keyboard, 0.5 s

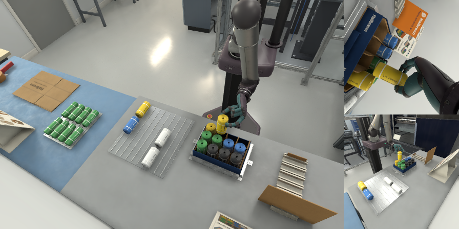R 156 777 571, -91 23 -35, 37 0 -93, 41, tips 14 19 124, 23 74 125, 6 75 125, -10 43 56, -22 41 51. Base. Camera 955, -8 78 62, 99 11 0

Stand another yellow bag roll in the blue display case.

> a1 f64 w1 x14
